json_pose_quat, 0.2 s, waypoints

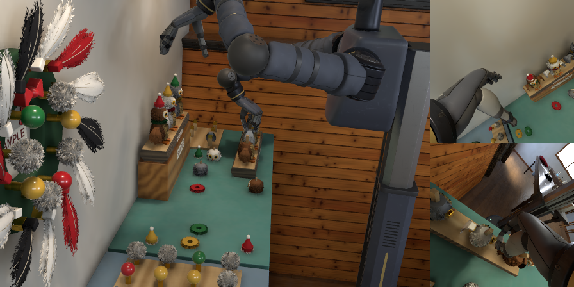R 393 -277 117, 2 4 -100, -100 -7 -2, 3, tips 15 34 123, 16 59 125, 7 45 63, -10 43 55, -22 42 51. L 554 134 482, 0 0 -100, -100 0 0, 96, tips 15 12 123, 21 -106 124, 4 -106 125, -13 -107 122, -28 -104 102. Base. Camera 198 1539 775, 17 -91 -37, -98 -20 5
{"right": {"position": [0.393, -0.277, 0.117], "rotation": [0.021, -0.731, 0.682, 0.007], "gripper": 0.003, "thumb": [0.015, 0.034, 0.123], "index": [0.016, 0.059, 0.125], "middle": [0.007, 0.045, 0.063], "ring": [-0.010, 0.043, 0.055], "little": [-0.022, 0.042, 0.051]}, "left": {"position": [0.554, 0.134, 0.482], "rotation": [0.000, 0.707, -0.707, 0.000], "gripper": 0.096, "thumb": [0.015, 0.012, 0.123], "index": [0.021, -0.106, 0.124], "middle": [0.004, -0.106, 0.125], "ring": [-0.013, -0.107, 0.122], "little": [-0.028, -0.104, 0.102]}, "base": [0.000, 0.000, 0.000]}

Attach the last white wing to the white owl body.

{"right": {"position": [0.393, -0.277, 0.111], "rotation": [0.025, -0.734, 0.678, 0.007], "gripper": 0.000, "thumb": [0.016, 0.045, 0.120], "index": [0.017, 0.047, 0.121], "middle": [0.007, 0.045, 0.062], "ring": [-0.010, 0.043, 0.056], "little": [-0.021, 0.042, 0.051]}}
